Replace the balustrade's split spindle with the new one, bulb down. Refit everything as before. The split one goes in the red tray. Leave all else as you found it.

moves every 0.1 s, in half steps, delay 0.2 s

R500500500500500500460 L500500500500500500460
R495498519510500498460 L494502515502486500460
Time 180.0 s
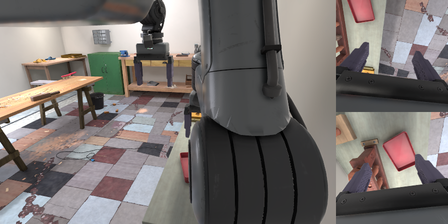C522 R526571376500600500403500523094e517528286 L488541410500600500403500523094e435420428

R489496546523500494460 L486506537508464497460
R488492575527512494500 L477510560511442494460
R489490595522530498460 L472512579515422492472
R493488608519550505473 L466514593516412489500
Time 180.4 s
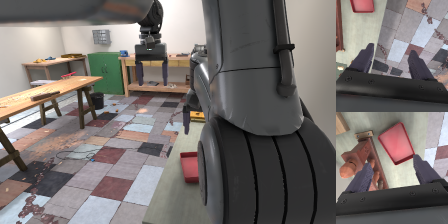C522 R524570388504599515405500530065e523529288 L484542420502600506400503491054e431422431

R500486611522564511500 L465516595516410485500
R506484609518570513500 L467514595515410481500
R507486604511572516500 L466514593513412478500
R507486604503572520500 L466514593512412474500
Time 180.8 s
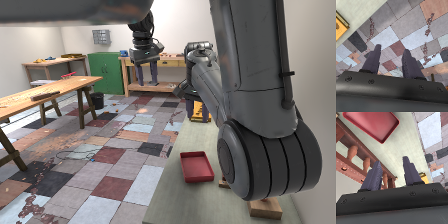C522 R524567412507597525430487570045e531537308 L477546441505598520430518431046e421427438

R504486601493572521500 L465514593514412471500e433548527
R504486601487572518500 L465512593513414469500e433548523
R504486601483572517500 L466512593511416468500
R504486599482572515500 L468512592510416464500
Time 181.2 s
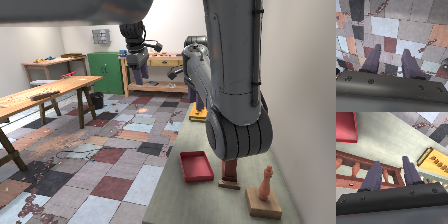C522 R526564434505599516480485597045e531541337 L469549461508594533493534406046e407437443

R504486599484574513500 L466514591510416460500
R504486601487574508500 L464514591509418458500
R505486603491574506500 L466514593509420454500
R507486602494574503500 L466512593508424452500
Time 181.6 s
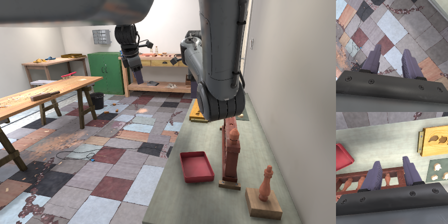C522 R526561456501600503536497593045e529534367 L461552481511588546559531426046e394446445

R506486600498572500500 L466512591508426450500
R504488588500562500500 L472510578507436454500e463536498
R503492568500548500500 L479508558504452465500e475528498
R504496540500530500500 L487504534502472477500e481518497
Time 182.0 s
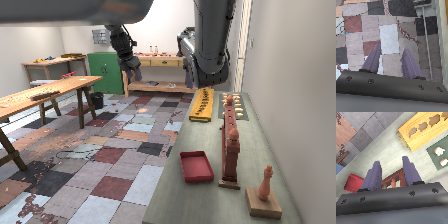C522 R527559475500600500574500567045e525520389 L455554498513582556593509464046e384456445

R503500516 L494502513
L500500502502498498500
hold
hold
